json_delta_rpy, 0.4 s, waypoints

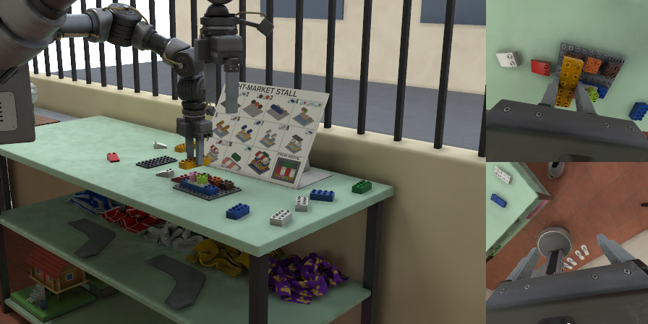R 459 -291 364, 0 0 -100, 0 -100 0, 110. L 578 310 82, 0 0 -100, 41 -91 0, 31. Base. Camera 111 -1333 560, 34 90 -27, 94 -35 0

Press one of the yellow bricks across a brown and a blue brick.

{"right": {"position": {"x": 0.1, "y": -0.7, "z": -0.3}}, "left": {"position": {"x": 1.2, "y": -1.1, "z": -19.7}, "grip": 0.00}, "base": {"forward": -0.1, "left": 0.0, "turn_left": 0.0}}
